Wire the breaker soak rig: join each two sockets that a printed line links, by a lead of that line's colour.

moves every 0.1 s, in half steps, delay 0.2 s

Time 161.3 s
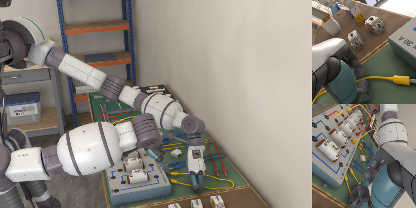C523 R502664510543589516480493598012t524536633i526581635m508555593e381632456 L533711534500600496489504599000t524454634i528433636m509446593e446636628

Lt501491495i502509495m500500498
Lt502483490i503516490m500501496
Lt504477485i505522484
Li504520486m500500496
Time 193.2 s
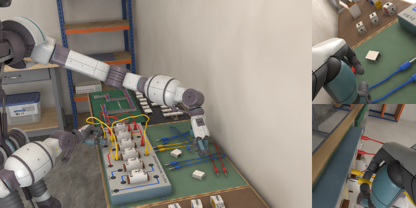C523 R436690605589535528475488596000t525543632i527570634m508556578e333675472 L542698578501600496472504596009t524462633i526421636m508445593e445635668

hold
hold
R502506500497500510500
R502514502496500519500
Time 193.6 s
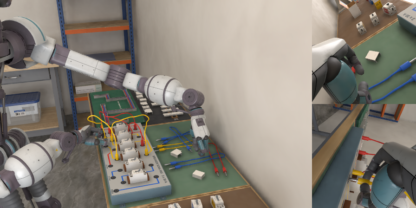C523 R436690605589535528475488596000t525543632i527570634m508556578e333675472 L542698578501600496472504596009t524462633i526421636m508445593e445635668

R502522502
R500528500
R498530500
R500532500
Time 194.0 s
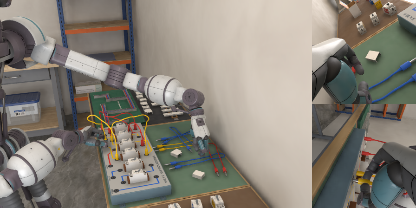C523 R436693605586543527476488596000t524543632i527570634m508556578e336674472 L542698578501600496472504596009t524462633i526421636m508445593e445635668

R500526502
R500522502t503520489i504481488
R500524502498500502500
R500520502
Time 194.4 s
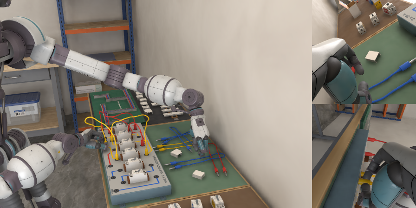C523 R436696605586543527476487596000t523543632i527570634m508556578e336675472 L542698578501600497472504596009t524462633i526421636m508445593e445634668

R500510502
R500502502
R500502502
R500502502
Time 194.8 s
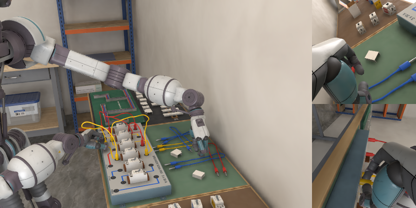C523 R436696605585544527476487596000t521543631i528570634m508556578e336674472 L542698578501600497472504596009t524462633i526421636m508445593e445635668

hold
hold
Rt504515493i503485492 L490524499
R498500500t501505498i501495498 L480546496
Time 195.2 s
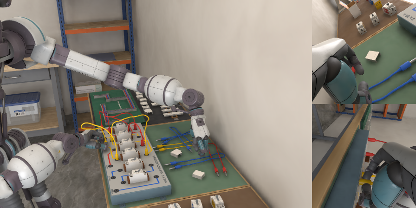C523 R436696605586544527476487596000t522543631i528570634m508556578e336674472 L542698578501600496472504596009t524462633i526421636m508445593e445635668

Rt500499500i501500500 L477558494
R498496500 L483548496
R494480499498500504500i500501499 L490538499
R490460497497500510500t500500499 L496528500
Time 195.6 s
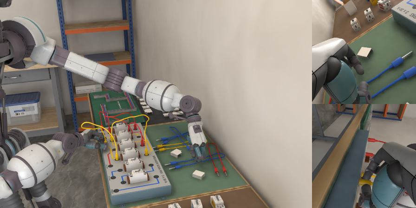C523 R435696605586544527476488596002t522541632i528571635m508556578e336675472 L538708577501600496472504596009t524462633i526421636m508445593e442640668

R479434494495498515500t500498499i499503499e519486490 L500514500
R471418491496498519500t501494500i499508500m500499504e527482485
R473402493494498525500t502495501i499508501m500498508e553476489
R481394496493498531500t502497502m500498509e584470496
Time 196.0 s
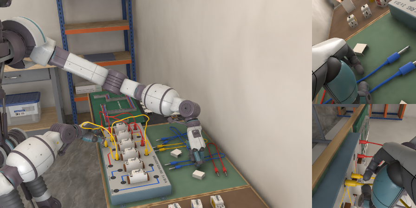C523 R431683604581553527476488596005t522539631i527574634m508556579e339672469 L538711578501600496472504596009t524462633i526421636m508445593e442641667

R494388499492498537500i499503501m500499509 Lt501501500i500501500
R502390500490498541500m500501507 Lt501498498i501505498m500500498
R506386501490498537500m500501505 Lt501501500i500501500m500501500
R508388499489498531500 Lt501500500i500499500
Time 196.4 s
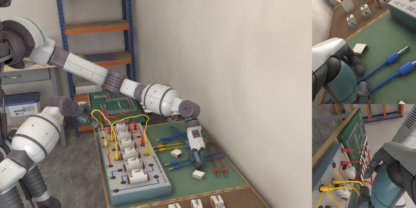C523 R428661603564573524478488597010t524536633i526580635m508554590e362663470 L538712577501600497472504596008t524462633i526422635m508445593e442641667

R521394488492498525500 Lt500501501m500500501
R538404474494500519500
R558432458495500515500 Lt500501501
R575458444495500511500e526452481
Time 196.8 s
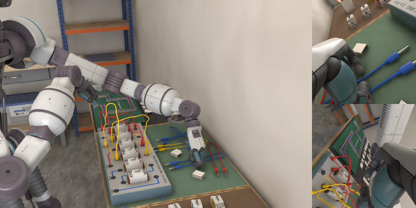C523 R431639601550585519479490597011t524536633i526581635m508554592e385648472 L538712578501600496472504596008t524462633i526421635m508446593e442641667

R582482436495500509500e508466479
R578492440497502506500 Lt501501501
R551498463498502504500
hold
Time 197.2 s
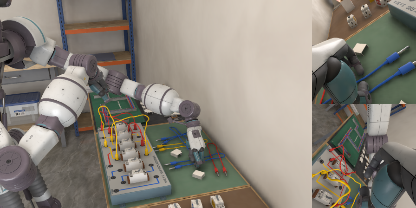C523 R447633588544588517479492598011t524536633i526581635m508554592e388640468 L538712577501600497472504596009t524462633i526421635m508446593e442641667

hold
hold
R500500500
hold
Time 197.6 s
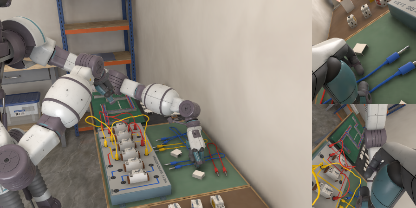C523 R450633586543589516480492598011t524536633i526581635m508554592e388639467 L538712578501600497472504596008t524462633i526421635m508446593e442641667

R502502498
hold
hold
hold
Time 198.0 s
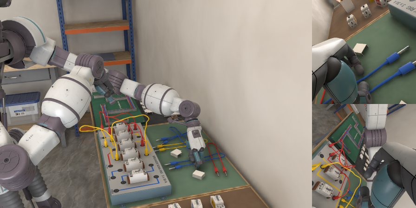C523 R450634586543589516480492598011t524536633i526581635m508554592e388639467 L538712577501600497472504596009t524462633i526421635m508446593e442641667

R535500472 Lt500497500i500503500
R571500445498500500500 Lt500495500i500505500
R586502433
R584502433 Lt500496500i500505500
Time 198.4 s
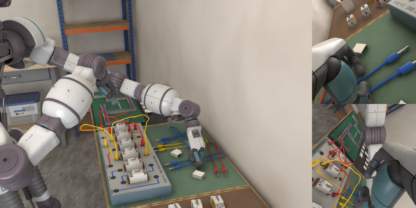C523 R457633580543589516480493598011t524536633i526581635m508554592e388638466 L538712578501600497472504596006t524461633i526423635m508446593e442641667

R584500433500500500500 Lt500497500i500505500
R584500435
R584502435 Lt500497500i500505500
R582504436 Lt500496500i500505500
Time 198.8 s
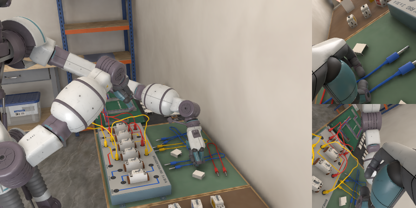C523 R476633566543589516480492598011t524536633i526581635m508554592e389634464 L538712578501600497472504596000t524457634i527429635m508446593e441641667

R580512438 Lt500496500
R576526440 Lt500496500i500505500
R562554452498500500500 Lt500496499i500505499
R545580465 Lt501495499i501505499
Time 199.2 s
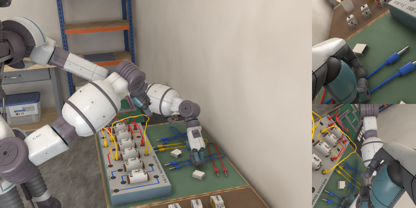C523 R493636552543589516480492598011t524536633i526581635m508554592e392632466 L538712577501600496472504596000t524453634i528433635m508446593e441641667

R522598484 Lt500498499i500501499
R506598497 Lt501491495i502508495m500500498
R498582502 Lt502483490i503516490m500501496
R498560500 Lt504477485i505522485
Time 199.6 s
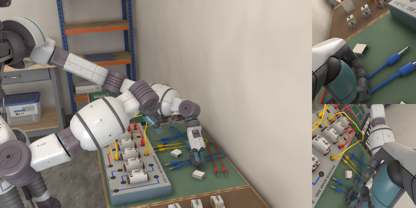C523 R500655547543589516480492598011t524536633i526581635m508554593e390638468 L538711577501600496472504596000t524452634i528434636m508446593e442641667

R500532500 Lm500500496
Lm500500496
Lm500500496
Lm500500496
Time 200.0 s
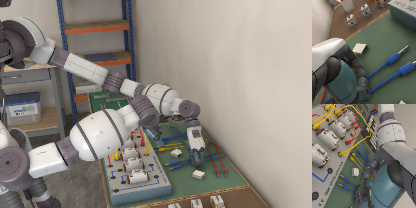C523 R500663547543589515480493598011t524536633i526581635m508554593e388642469 L538712577501600496472504596000t525452634i528435635m508446588e441641667

Lm500500496
Lm500500496
Lm500500496
L500490500m500499497
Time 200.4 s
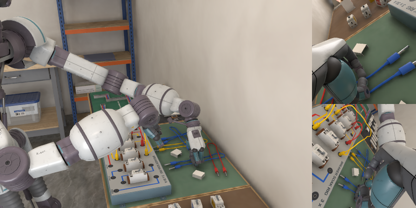C523 R499663547543589515480493598011t524536633i526581635m508554593e388642469 L538712577501600496472504596000t525452634i528435635m509446583e441641667

L500476500
L502454500m500498498
L504438502
L513430505e516466515
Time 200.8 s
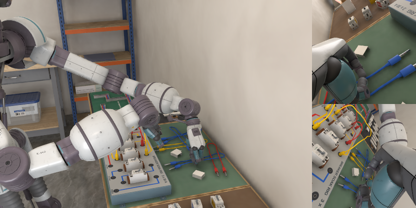C523 R500663547543589515480493598011t524536633i526581635m508554593e388642469 L538706577501600496472504596000t525452634i528435635m509445579e442639669

L521430508
L529426511
L531428513500502502500
L529426513
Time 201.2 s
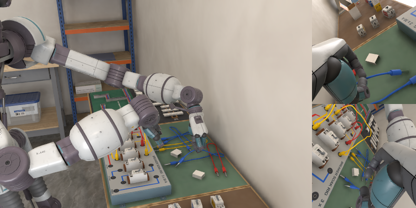C523 R499663547543589515480493598011t524536633i526581635m508554593e388642469 L542691579501600496472504596000t525452634i528435635m509444578e446632671

L525426512500502500500
L519424510
L517422510500502500500e516458502
L517422510e516456502
